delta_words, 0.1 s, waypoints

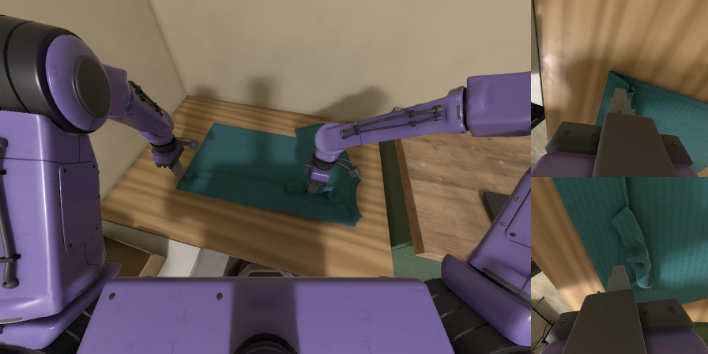R 161 532 288, -3 99 -15, 29 15 95, 0. L -317 539 356, -6 99 -14, 12 14 98, 0. Base. Head 0 58. Camera 607, 0 85 53, 100 0 0

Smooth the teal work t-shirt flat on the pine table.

R left 5 down 10 near 14 tipaway 3 ccw 1 tipright 1 L left 5 down 8 near 9 tipaway 4 cw 3 tipright 2 B500500500 E501500
